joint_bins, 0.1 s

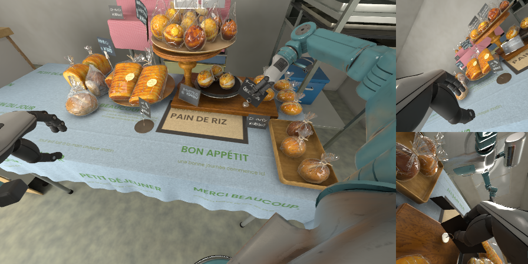R joints 107 80 -89 62 142 -99 -132, 501 -497 88, 34 29 -89, -34 92 17, 0, tips 15 40 124, 21 53 125, 4 50 125. L joints 110 51 -86 131 36 -62 69, 587 97 151, 38 -18 -91, -82 39 -42, 47, tips 15 -16 124, 21 -78 125, 4 -78 125. Torso joints 93. Camera 238 -45 417, 53 -38 -76, -58 -82 0

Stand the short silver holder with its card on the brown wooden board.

130 128 129 129 124 126 132 0 128 128 128 128 128 128 128 128 128 128 128 128 128 128 128 128 125 128 128 128 128 128 128 128 128 128 128
